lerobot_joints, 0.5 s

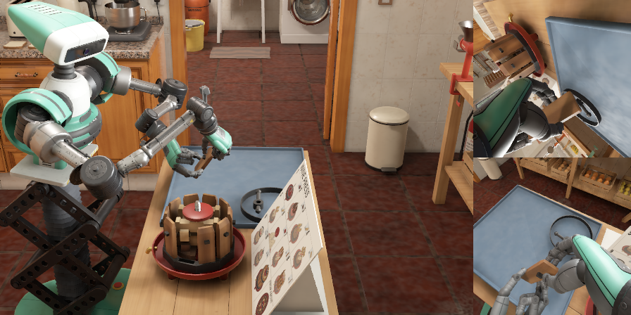R joints 77 32 -51 89 81 -88 43, 531 -44 211, -45 34 -83, 88 31 -35, 20, tips 15 29 124, 24 64 126, 7 64 126, -10 40 66, -21 39 60. L joints 75 29 -83 125 18 -80 -24, 484 -20 146, 88 30 -38, -12 90 42, 39, tips 15 -18 124, 24 -72 125, 6 -72 125, -10 -43 56, -22 -42 51. Torso joints 228. Base. Camera 900 -1619 1030, -16 87 -46, 98 18 0
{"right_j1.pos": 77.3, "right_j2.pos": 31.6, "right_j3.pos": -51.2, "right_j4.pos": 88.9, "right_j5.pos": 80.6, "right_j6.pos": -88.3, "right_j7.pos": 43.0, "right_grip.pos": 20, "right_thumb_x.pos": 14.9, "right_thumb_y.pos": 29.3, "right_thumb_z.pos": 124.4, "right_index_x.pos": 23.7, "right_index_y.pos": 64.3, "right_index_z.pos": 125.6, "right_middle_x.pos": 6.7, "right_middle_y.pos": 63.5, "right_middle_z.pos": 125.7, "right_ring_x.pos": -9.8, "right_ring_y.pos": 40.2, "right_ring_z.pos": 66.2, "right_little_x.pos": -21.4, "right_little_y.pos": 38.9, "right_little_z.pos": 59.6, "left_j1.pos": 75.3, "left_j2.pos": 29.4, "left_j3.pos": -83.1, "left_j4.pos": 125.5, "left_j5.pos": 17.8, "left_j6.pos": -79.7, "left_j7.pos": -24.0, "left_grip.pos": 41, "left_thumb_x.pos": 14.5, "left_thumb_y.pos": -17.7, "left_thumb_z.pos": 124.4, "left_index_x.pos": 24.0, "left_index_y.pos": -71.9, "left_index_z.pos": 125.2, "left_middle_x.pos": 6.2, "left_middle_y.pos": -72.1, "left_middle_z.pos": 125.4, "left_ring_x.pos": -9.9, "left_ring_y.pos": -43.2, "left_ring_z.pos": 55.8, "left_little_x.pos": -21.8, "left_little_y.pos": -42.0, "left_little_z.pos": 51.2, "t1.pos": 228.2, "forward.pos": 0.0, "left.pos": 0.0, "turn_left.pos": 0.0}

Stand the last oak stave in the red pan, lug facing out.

{"right_j1.pos": 76.2, "right_j2.pos": 31.9, "right_j3.pos": -51.5, "right_j4.pos": 90.4, "right_j5.pos": 80.1, "right_j6.pos": -87.5, "right_j7.pos": 43.7, "right_grip.pos": 0, "right_thumb_x.pos": 15.0, "right_thumb_y.pos": 38.1, "right_thumb_z.pos": 123.5, "right_index_x.pos": 23.7, "right_index_y.pos": 55.2, "right_index_z.pos": 125.7, "right_middle_x.pos": 6.3, "right_middle_y.pos": 54.7, "right_middle_z.pos": 124.9, "right_ring_x.pos": -9.9, "right_ring_y.pos": 40.3, "right_ring_z.pos": 65.5, "right_little_x.pos": -21.0, "right_little_y.pos": 38.9, "right_little_z.pos": 59.1, "left_j1.pos": 75.4, "left_j2.pos": 29.3, "left_j3.pos": -83.0, "left_j4.pos": 125.4, "left_j5.pos": 17.9, "left_j6.pos": -79.7, "left_j7.pos": -24.1, "left_grip.pos": 25, "left_thumb_x.pos": 15.5, "left_thumb_y.pos": -32.2, "left_thumb_z.pos": 121.5, "left_index_x.pos": 23.2, "left_index_y.pos": -64.5, "left_index_z.pos": 123.7, "left_middle_x.pos": 6.0, "left_middle_y.pos": -64.5, "left_middle_z.pos": 123.2, "left_ring_x.pos": -10.0, "left_ring_y.pos": -43.5, "left_ring_z.pos": 55.7, "left_little_x.pos": -21.2, "left_little_y.pos": -41.2, "left_little_z.pos": 51.8, "t1.pos": 228.3, "forward.pos": 0.0, "left.pos": 0.2, "turn_left.pos": 0.0}
